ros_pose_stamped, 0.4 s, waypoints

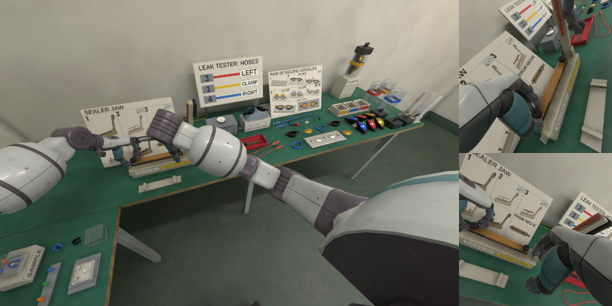R 701 -89 187, 0 1 -100, 93 -37 0, 56, tips 21 20 153, 34 96 155, 9 96 155. L 851 108 104, 0 0 -100, -61 79 0, 29, tips 21 -33 153, 34 -82 155, 9 -83 154. Base. Camera 177 -40 706, 58 -34 -74, -50 -86 0
right_pose: {position: {x: 0.7009, y: -0.0887, z: 0.1871}, orientation: {x: -0.829, y: -0.560, z: -0.005, w: 0.004}}
right_gripper: {position: 0.0556}
right_thumb: {thumb_x: 0.0208, thumb_y: 0.0198, thumb_z: 0.1534}
right_index: {index_x: 0.0336, index_y: 0.0957, index_z: 0.1545}
right_middle: {middle_x: 0.0093, middle_y: 0.0959, middle_z: 0.1546}
left_pose: {position: {x: 0.8505, y: 0.1076, z: 0.1044}, orientation: {x: -0.322, y: 0.947, z: 0.002, w: 0.002}}
left_gripper: {position: 0.0288}
left_thumb: {thumb_x: 0.0213, thumb_y: -0.0330, thumb_z: 0.1531}
left_index: {index_x: 0.0336, index_y: -0.0819, index_z: 0.1548}
left_middle: {middle_x: 0.0086, middle_y: -0.0826, middle_z: 0.1544}
base: {forward: 0.0000, left: 0.0000, turn_left: 0.000}

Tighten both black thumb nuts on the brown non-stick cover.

right_pose: {position: {x: 0.7009, y: -0.0888, z: 0.1871}, orientation: {x: -0.829, y: -0.560, z: -0.005, w: 0.004}}
right_gripper: {position: 0.0551}
right_thumb: {thumb_x: 0.0207, thumb_y: 0.0192, thumb_z: 0.1534}
right_index: {index_x: 0.0334, index_y: 0.0953, index_z: 0.1553}
right_middle: {middle_x: 0.0093, middle_y: 0.0955, middle_z: 0.1548}
left_pose: {position: {x: 0.8504, y: 0.1075, z: 0.1040}, orientation: {x: -0.322, y: 0.947, z: 0.002, w: 0.002}}
left_gripper: {position: 0.0164}
left_thumb: {thumb_x: 0.0214, thumb_y: -0.0387, thumb_z: 0.1531}
left_index: {index_x: 0.0336, index_y: -0.0730, index_z: 0.1549}
left_middle: {middle_x: 0.0086, middle_y: -0.0751, middle_z: 0.1544}
base: {forward: 0.0000, left: -0.0001, turn_left: 0.000}
